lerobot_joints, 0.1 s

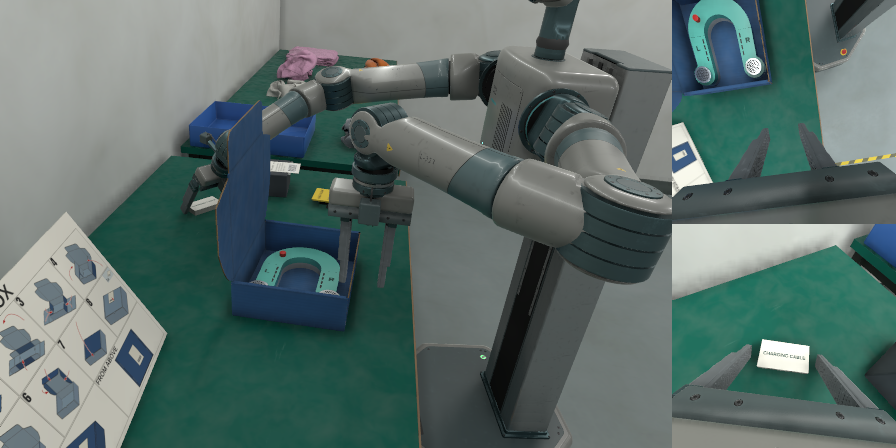R joints 81 13 -104 57 -125 75 -78, 840 -200 22, 39 -40 -83, -72 -70 0, 118. L joints 107 75 -102 126 97 -92 -47, 449 403 212, 0 0 -100, -99 15 0, 54. Torso joints 688. Base. Camera 548 1133 715, -6 -87 -48, -100 2 8
{"right_j1.pos": 80.5, "right_j2.pos": 12.6, "right_j3.pos": -104.3, "right_j4.pos": 57.1, "right_j5.pos": -124.7, "right_j6.pos": 75.3, "right_j7.pos": -78.2, "right_grip.pos": 92, "left_j1.pos": 107.4, "left_j2.pos": 74.6, "left_j3.pos": -101.5, "left_j4.pos": 126.4, "left_j5.pos": 96.6, "left_j6.pos": -91.6, "left_j7.pos": -47.3, "left_grip.pos": 42, "t1.pos": 688.4, "forward.pos": 0.0, "left.pos": 0.0, "turn_left.pos": 0.0}

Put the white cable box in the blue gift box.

{"right_j1.pos": 80.5, "right_j2.pos": 12.4, "right_j3.pos": -104.3, "right_j4.pos": 56.8, "right_j5.pos": -124.6, "right_j6.pos": 75.3, "right_j7.pos": -78.3, "right_grip.pos": 64, "left_j1.pos": 107.4, "left_j2.pos": 74.6, "left_j3.pos": -101.5, "left_j4.pos": 126.4, "left_j5.pos": 96.6, "left_j6.pos": -91.6, "left_j7.pos": -47.3, "left_grip.pos": 42, "t1.pos": 688.4, "forward.pos": 0.0, "left.pos": 0.0, "turn_left.pos": 0.0}
